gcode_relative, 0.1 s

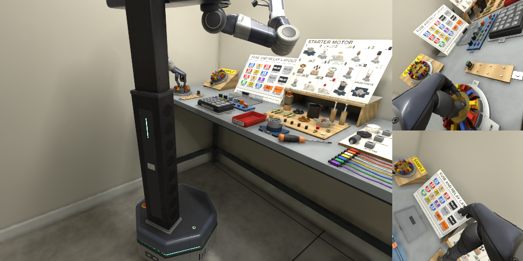R 462 -373 1237, 0 0 -100, 100 0 0, 96, tips 15 -12 123, 21 106 124, 4 106 125, -13 107 122, -28 104 102. L 469 231 922, 3 -6 -100, -51 86 -7, 2, tips 21 -35 124, 16 -59 125, 7 -45 63, -11 -43 56, -22 -42 51. Base. Camera -860 -659 1267, 79 46 -40, 50 -87 -1

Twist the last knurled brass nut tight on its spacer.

T2 G91 G1 X0.0 Y0.0 Z0.0 A0.0 B0.1 C-0.5 S0.0
